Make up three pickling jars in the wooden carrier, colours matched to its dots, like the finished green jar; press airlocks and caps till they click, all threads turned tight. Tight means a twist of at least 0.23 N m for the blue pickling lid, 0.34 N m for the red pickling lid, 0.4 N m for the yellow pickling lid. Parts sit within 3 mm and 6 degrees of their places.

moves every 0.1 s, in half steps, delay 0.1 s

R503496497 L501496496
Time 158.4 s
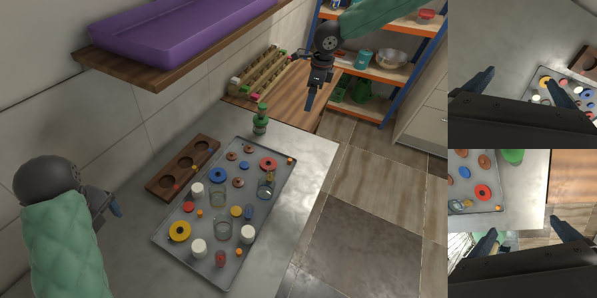C547 R577627427500600500538500593110e674496392 L431636307500600500537500593110e488628204

L499496493
L493496486 B498498497
L486496477500498500500 B497497495
L481496471500496500500 B495495493
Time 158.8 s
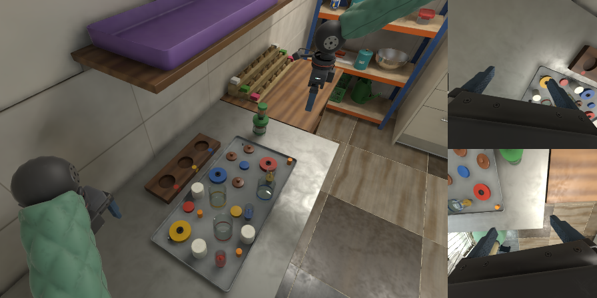C547 R579627428500600500538500592110e676496392 L430637307500600500538500593110e488628204

L474496462500496500500 B494494490
L468496455500496500500 B492493488
L461496448502494501500 B491492486
L453498440502492501500 B490490484
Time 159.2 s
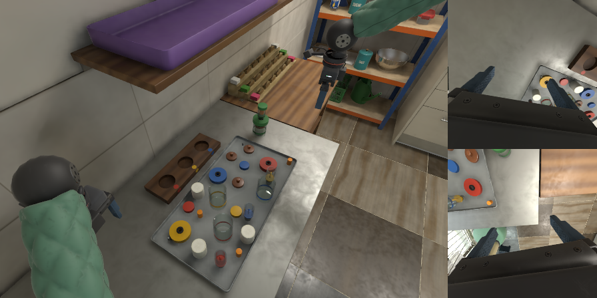C547 R589627431500600500541500591110e684496392 L431636307500600500537500593110e490628205

L454496438500492500500 B489490483
L451496435500494500500 B488489482
L450496432500494500500 B488489482
L450496432500492500500 B489489482
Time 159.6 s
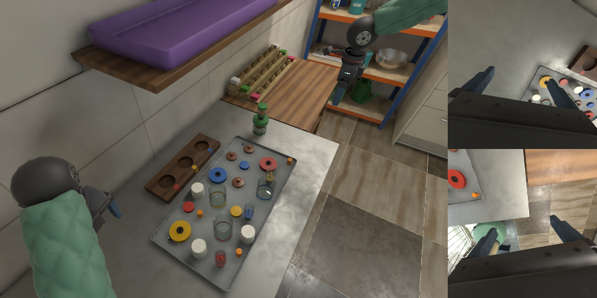C547 R606627435500600500545500589110e699497391 L431636307500600500537500593110e492628206

L451498435500492500500 B489489482
L450500437500494500500e482484469 B489489483
L456498444499494502500 B490491485
L459496447499494502500 B491492486
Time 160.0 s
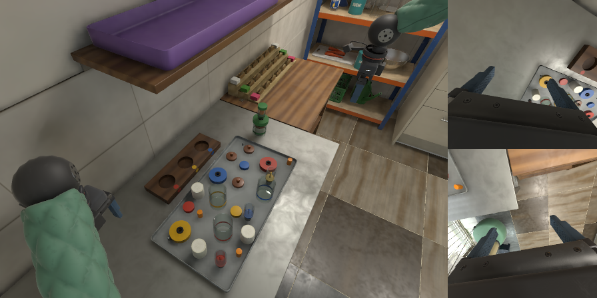C547 R624627439500600500550500587110e714497391 L431636307500600500537500593110e495627207

L466498452500496500500 B492492487
L471496458500496500500 B493493489
L479496472500496500500 B494495491
L485498479 B496497494
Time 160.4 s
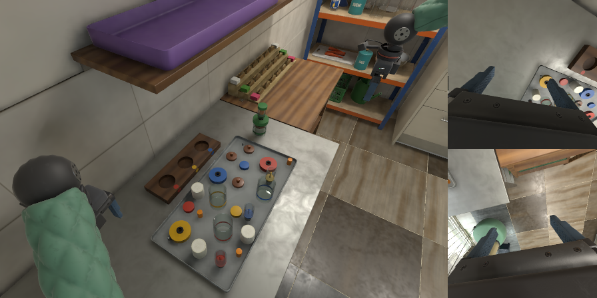C547 R636627441500600500553500585110e725497389 L431636307500600500537500593110e496626208

L493498486 B498498497
L495498491
hold
hold
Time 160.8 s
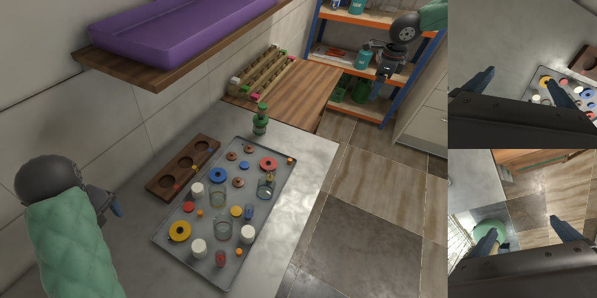C547 R639627442500600500554500584110e729497389 L431636308500600500538500593110e497626209

hold
hold
Re509534516 L501496496
R501496496e525556519
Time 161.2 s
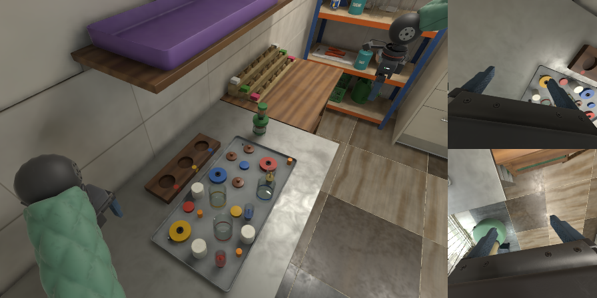C547 R639627442500600500554500584110e729497389 L431636308500600500538500593110e497626209

Re533568520
Re531570519
Re529568518
Re527574519
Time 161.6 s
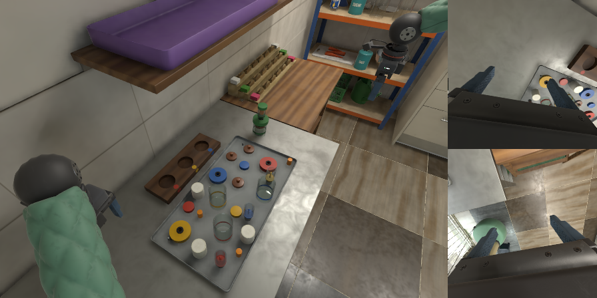C547 R639627442500600500554500584110e737506390 L431636308500600499538500593110e497626209

Re525576519
Re526578517
Re522574515
Re517576516
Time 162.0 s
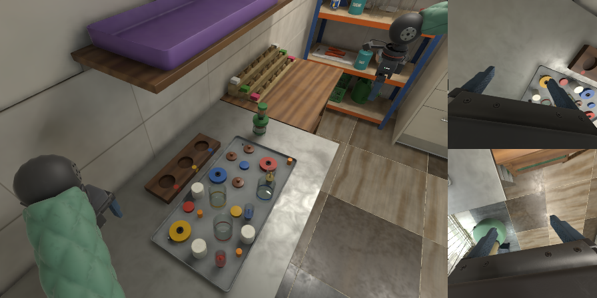C547 R639627442500600500554500584110e744518391 L431636307500600500538500593110e497626209

Re516574515
Re514574514
Re509570514
Re507568514
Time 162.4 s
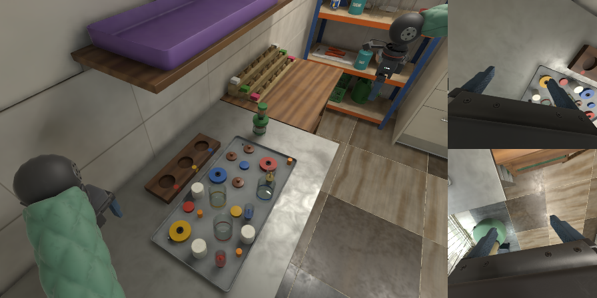C547 R639627442500600500554500584110e749528392 L431636307500600500538500593110e497626209

Re504560512
hold
hold
hold
